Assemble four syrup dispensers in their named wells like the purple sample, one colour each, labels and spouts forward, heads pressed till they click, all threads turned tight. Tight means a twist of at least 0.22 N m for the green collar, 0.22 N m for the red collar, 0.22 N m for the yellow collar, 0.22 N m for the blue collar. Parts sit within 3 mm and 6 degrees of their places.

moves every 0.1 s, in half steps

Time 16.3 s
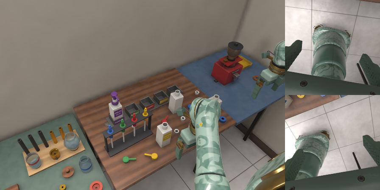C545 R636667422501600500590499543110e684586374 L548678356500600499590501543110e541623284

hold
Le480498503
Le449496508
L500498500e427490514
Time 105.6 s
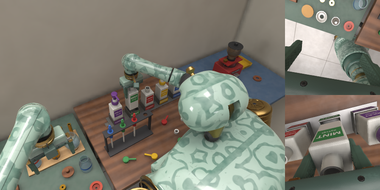C545 R489711460500600500415500448055e556662431 L432668339500600500579500561110e426632270

hold
R502518500
R504538499
R501552498
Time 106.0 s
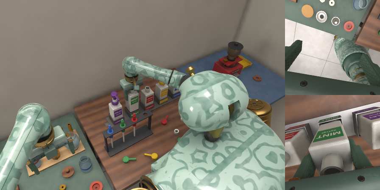C545 R490716460500600500415500448055e556664431 L432668339500600500579500561110e426632270

R500554498
R500546498
R502532500
R502516500
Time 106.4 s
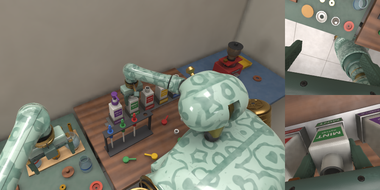C545 R490725459500600500415500448055e555668429 L432668339500600500579500561110e426632270

hold
hold
hold
R500502500500500500514
hold
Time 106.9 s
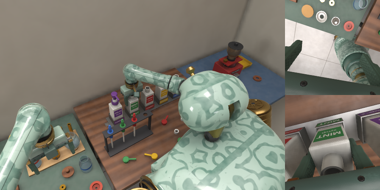C545 R490726459500600500415500448069e555669428 L432668339500600500579500561110e426632270

R500500500
hold
R502486500
R502466500
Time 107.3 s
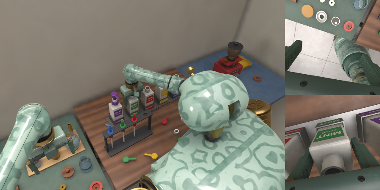C545 R490725459500600500415500448069e555668429 L432668339500600500579500561110e426632270

R501436498
R501402494
R496384476e505448521
R492384449e505444519
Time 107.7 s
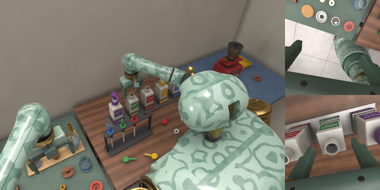C545 R489706457500600500415500448069e557661432 L432668339500600500579500561110e426632270

R487402421
R481424398
R479450382
R477472372
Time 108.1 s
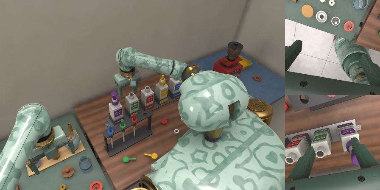C545 R486689437499600501415500448069e556652434 L432668339500600500579500561110e426632270

R477494372
R477514374
R483526395
R490532434
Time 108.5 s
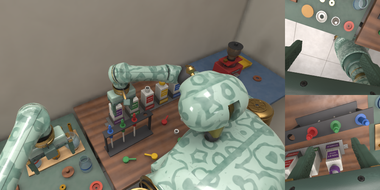C545 R481691412500600501415500448069e550652430 L432668339500600500579500561110e426632270

R496526466
R499514488
hold
hold
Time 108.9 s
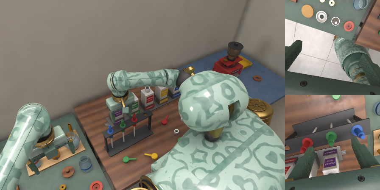C545 R480695407500600500415500448069e548654428 L432668339500600500579500561110e426632270

hold
R503514503500498500465
R503532505
R501550504500500500500
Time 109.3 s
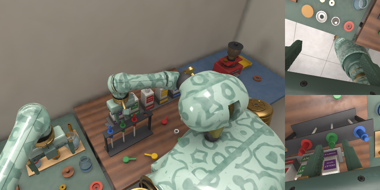C545 R481700408500600500415500447034e549657428 L432668339500600500579500561110e426632270

R500558502
R502548500
R502532500e504530491
R502514500
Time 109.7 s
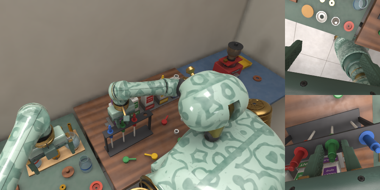C545 R481709408500600500415500447034e550664426 L432668339500600500579500561110e426632270

hold
hold
R500500500500500500475
hold
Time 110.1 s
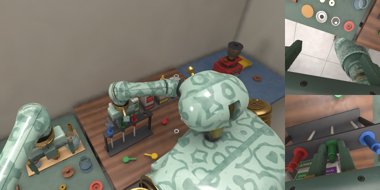C545 R481709409500600500415500447013e550665426 L432668339500600500579500561110e426632270

hold
hold
R500488498
R501470498500500500495
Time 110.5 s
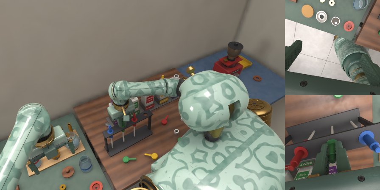C545 R481707408500600500415500447013e550665426 L432668339500600500579500561110e426632270

R501450498
R500434500
R500414500
R502394500
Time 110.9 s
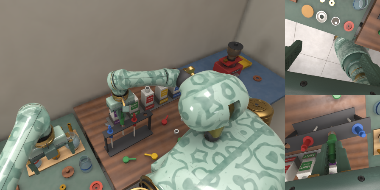C545 R481691408500600500415500447013e549654428 L432668339500600500579500561110e426632270

R502380500
R502372500
R503382514
R508404539e510436500
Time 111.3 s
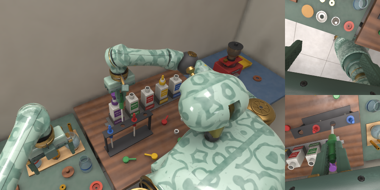C545 R481665411500600500415500447013e548633429 L432668339500600500579500561110e426632270

R514436573e518466508
R519470604e527492516
R524498622e528502520
R524516626e525512519
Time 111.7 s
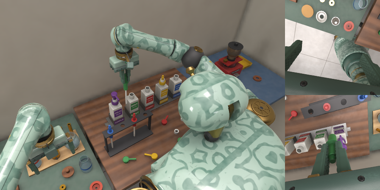C545 R485660434500600499415500447013e553629432 L432668339500600500579500561110e426632270

R522526624
R521534620
R519538602
R513532569
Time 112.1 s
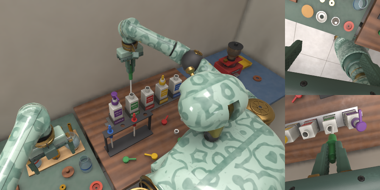C545 R489667457500600498415499447013e554634433 L432668339500600500579500561110e426632270

R507520537
R503510514
hold
hold
hold
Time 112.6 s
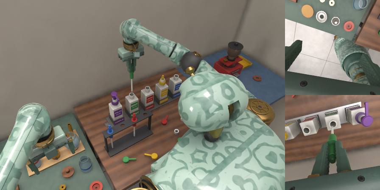C545 R490669460500600500415500447013e553636433 L432668339500600500579500561110e426632270

hold
hold
R500498498
hold
R500498498
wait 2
R499518496
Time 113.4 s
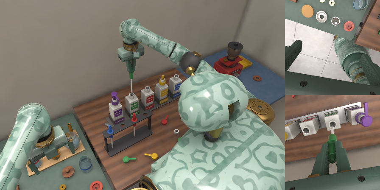C545 R490669460500600500415500447013e553636433 L432668339500600500579500561110e426632270

R499540494
R499568496
R500588498
R502592500
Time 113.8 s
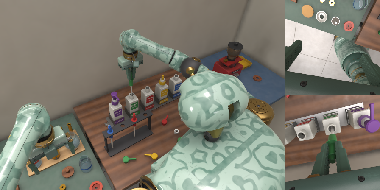C545 R489683459500600500415500447013e555645434 L432668339500600500579500561110e426632270

R502584500
R500568500
R500552498
R500546498
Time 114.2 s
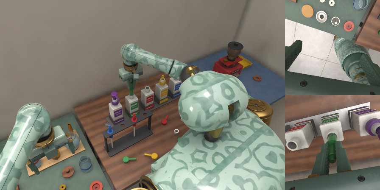C545 R489699459500600500415500447013e556654433 L432668339500600500579500561110e426632270

R502544500
R502536500
R502526500
R500512500
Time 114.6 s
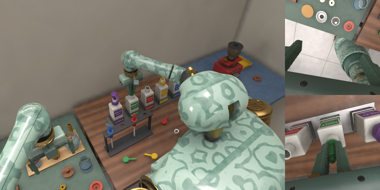C545 R489707459500600500415500447013e556659432 L432668339500600500579500561110e426632270

hold
hold
hold
R502500500500500502521
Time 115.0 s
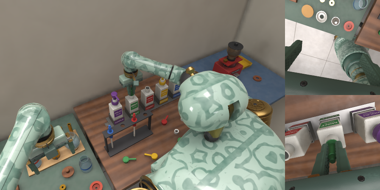C545 R489707459500600500415500447016e556659432 L432668339500600500579500561110e426632270

hold
hold
hold
R500488500
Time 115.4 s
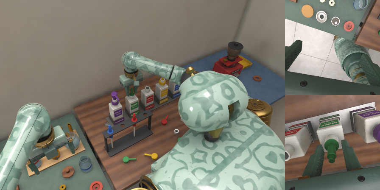C545 R489707459500600500415499447034e557660433 L432668339500600500579500561110e426632270

R500472500
R502450491
R504428481
R504424456
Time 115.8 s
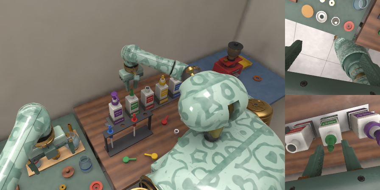C545 R490695457499600500415499447034e557655434 L432668339500600500579500561110e426632270

R508442422
R512468396500500498500
R515490383
R514510381
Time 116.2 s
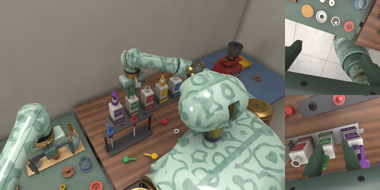C545 R492690434499600501415500447034e562652437 L432668339500600500579500561110e426632270

R513520386
R512524405
R509522434
R504516464
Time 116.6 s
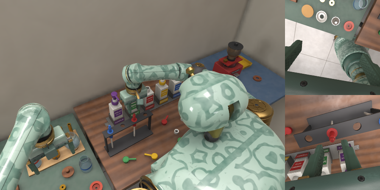C545 R494694417500600501415500447034e562653437 L432668339500600500579500561110e426632270

R503508485
R501502496
hold
hold
R501514504
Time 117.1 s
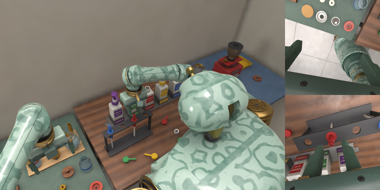C545 R494695416500600500415500447034e562654437 L432668339500600500579500561110e426632270

R501530506
R501546506
R500554502
R500546500
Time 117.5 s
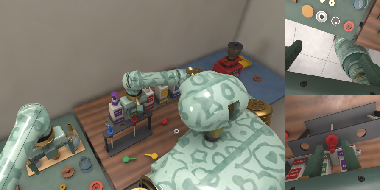C545 R494704417500600500415500447034e563661436 L432668339500600500579500561110e426632270

R500530498
R501514498
R502504500
hold
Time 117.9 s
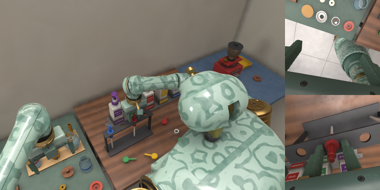C545 R494709417500600500415500447034e564664435 L432668339500600500579500561110e426632270

hold
R500498500500500500475
hold
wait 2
R501496498500500500495
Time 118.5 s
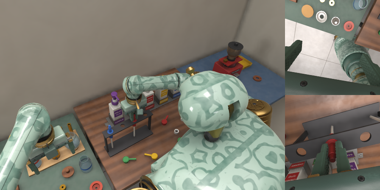C545 R494709417500600500415500447013e563664435 L432668339500600500579500561110e426632270

R501478498
R500458500
R500438500
R502422500
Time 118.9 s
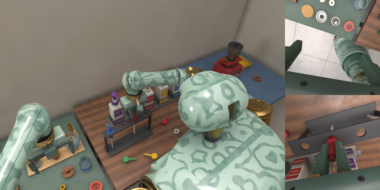C545 R494700417500600500415500447013e563657436 L432668339500600500579500561110e426632270

R502398500
R501380498
R500370500
R503374505e492406492
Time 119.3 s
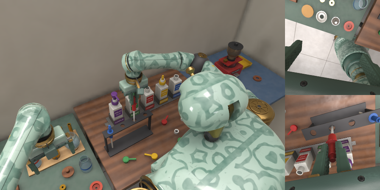C545 R494676417500600500415500447013e562638438 L432668339500600500579500561110e426632270

R512398534
R523428570
R531464604
R538492622e543496516
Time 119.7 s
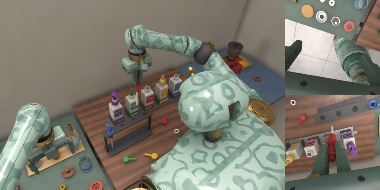C545 R498659431500600499415499447013e566627438 L432668339500600500579500561110e426632270

R540512630
R540520628
R539530624
R537538619
